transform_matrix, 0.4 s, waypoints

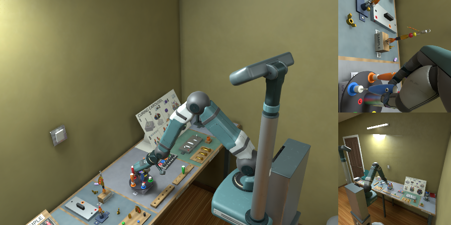R 604 114 149, 30 -32 -90, 73 68 0, 6, tips 15 31 124, 16 60 126, 7 45 63. Base. Camera -366 1064 1317, 54 -67 -51, -79 -61 -4
matrix: -0.614 0.731 0.297 0.604 0.656 0.682 -0.322 0.114 -0.438 -0.003 -0.899 0.149; gripper: 0.006; thumb: 0.015 0.031 0.124; index: 0.016 0.060 0.126; middle: 0.007 0.045 0.063
base: 0.000 0.000 0.000

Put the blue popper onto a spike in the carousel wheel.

matrix: -0.609 0.743 0.279 0.605 0.673 0.670 -0.314 0.114 -0.420 -0.003 -0.907 0.135; gripper: 0.000; thumb: 0.016 0.038 0.122; index: 0.017 0.053 0.124; middle: 0.007 0.045 0.064
